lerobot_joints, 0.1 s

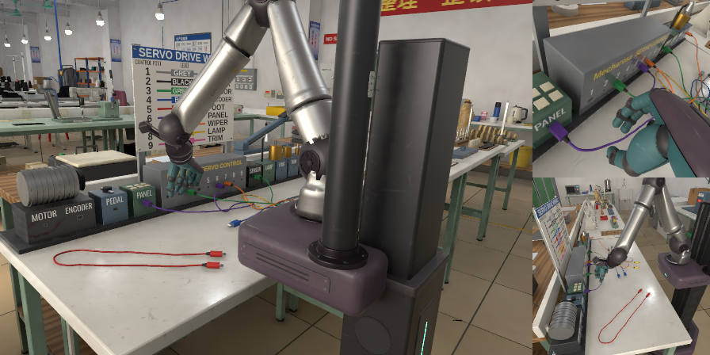R joints 7 31 25 115 98 -48 -26, 539 14 98, 30 11 -95, 36 -93 1, 25, tips 15 27 124, 24 67 125, 7 67 125, -10 40 66, -21 39 60. Torso joints 649. Base. Camera -305 611 403, 63 -74 -25, -75 -66 4
{"j1.pos": 6.9, "j2.pos": 30.9, "j3.pos": 25.3, "j4.pos": 115.3, "j5.pos": 98.5, "j6.pos": -47.6, "j7.pos": -26.5, "grip.pos": 26, "thumb_x.pos": 14.8, "thumb_y.pos": 26.8, "thumb_z.pos": 124.1, "index_x.pos": 23.9, "index_y.pos": 66.8, "index_z.pos": 124.9, "middle_x.pos": 6.8, "middle_y.pos": 66.9, "middle_z.pos": 124.9, "ring_x.pos": -9.8, "ring_y.pos": 40.2, "ring_z.pos": 65.9, "little_x.pos": -21.1, "little_y.pos": 38.8, "little_z.pos": 59.7, "t1.pos": 649.4, "forward.pos": 0.0, "left.pos": 0.0, "turn_left.pos": 0.0}

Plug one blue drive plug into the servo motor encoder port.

{"j1.pos": 17.2, "j2.pos": 24.0, "j3.pos": 21.9, "j4.pos": 126.5, "j5.pos": 76.5, "j6.pos": -27.2, "j7.pos": -29.9, "grip.pos": 26, "thumb_x.pos": 15.0, "thumb_y.pos": 26.7, "thumb_z.pos": 124.1, "index_x.pos": 23.6, "index_y.pos": 67.6, "index_z.pos": 124.8, "middle_x.pos": 6.8, "middle_y.pos": 67.0, "middle_z.pos": 124.9, "ring_x.pos": -9.9, "ring_y.pos": 39.9, "ring_z.pos": 65.1, "little_x.pos": -21.2, "little_y.pos": 39.2, "little_z.pos": 59.5, "t1.pos": 649.4, "forward.pos": 0.1, "left.pos": 0.1, "turn_left.pos": 0.0}
